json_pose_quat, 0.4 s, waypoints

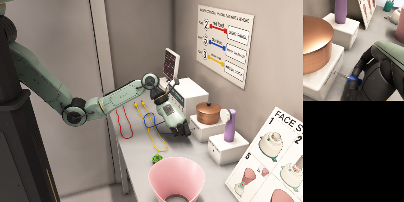R 14 -673 31, 16 -37 -92, -97 -21 -8, 1, tips 23 41 128, 25 68 131, 8 55 75, -14 52 67. Base. Camera -861 -481 639, 89 -6 -45, -9 -100 -5
{"arm": {"position": [0.014, -0.673, 0.031], "rotation": [0.094, 0.757, -0.621, 0.182], "gripper": 0.001, "thumb": [0.023, 0.041, 0.128], "index": [0.025, 0.068, 0.131], "middle": [0.008, 0.055, 0.075], "ring": [-0.014, 0.052, 0.067]}, "base": [0.000, 0.000, 0.000]}

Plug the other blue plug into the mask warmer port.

{"arm": {"position": [0.017, -0.686, 0.032], "rotation": [0.087, 0.764, -0.614, 0.177], "gripper": 0.000, "thumb": [0.024, 0.049, 0.125], "index": [0.026, 0.060, 0.126], "middle": [0.008, 0.054, 0.075], "ring": [-0.013, 0.051, 0.067]}, "base": [0.000, 0.000, 0.001]}
